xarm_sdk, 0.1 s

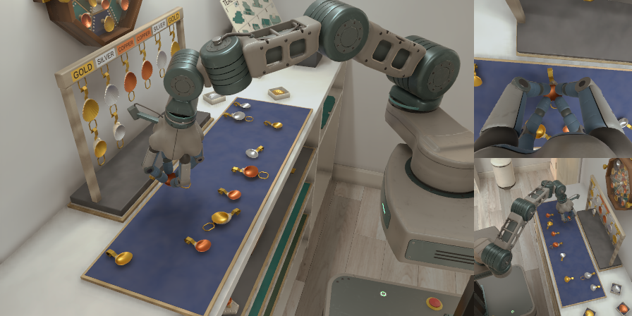R 623 109 87, 26 -10 -96, -72 -69 -12, 18, tips 0 -19 155, 19 0 155, 0 18 154, -19 0 155. Base. Camera 287 772 631, 22 -79 -57, -97 -26 -2
arm.set_servo_cartesian([622.7, 108.6, 86.9, -172.9, -14.6, -47.9])
arm.set_gripper_position(93)
arm.move_thumb(0.0, -18.9, 154.7)
arm.move_index(18.6, 0.0, 155.2)
arm.move_middle(0.0, 17.7, 154.4)
arm.move_ring(-18.9, 0.0, 155.2)
base.move(0.0, 0.0, 0.0)

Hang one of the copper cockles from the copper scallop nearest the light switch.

arm.set_servo_cartesian([636.8, 80.9, 111.1, -160.2, -25.0, -53.7])
arm.set_gripper_position(14)
arm.move_thumb(0.0, -18.0, 154.8)
arm.move_index(11.9, 0.0, 152.0)
arm.move_middle(0.0, 13.0, 152.3)
arm.move_ring(-12.0, 0.0, 151.9)
